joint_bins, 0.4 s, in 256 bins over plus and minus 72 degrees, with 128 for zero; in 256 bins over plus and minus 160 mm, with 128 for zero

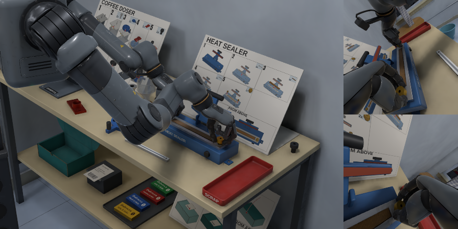R joints 31 25 -59 82 3 -80 95, 592 -116 73, 0 -1 -100, 84 -55 0, 16, tips 17 30 124, 25 64 124, 6 61 124, -13 42 57. L joints 36 55 -74 105 41 -31 19, 505 99 73, 0 -1 -100, -62 78 -1, 16, tips 15 -31 123, 25 -63 124, 6 -64 124, -13 -42 57. Torso joints 777. Base. Camera -170 -1378 1001, 37 79 -50, 91 -41 2

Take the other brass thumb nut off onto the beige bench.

132 154 117 141 152 180 72 3 128 128 128 128 128 128 128 128 128 128 128 128 97 101 153 127 65 80 199 4 128 128 128 128 128 128 128 129 128 128 128 128 128 128 128 128
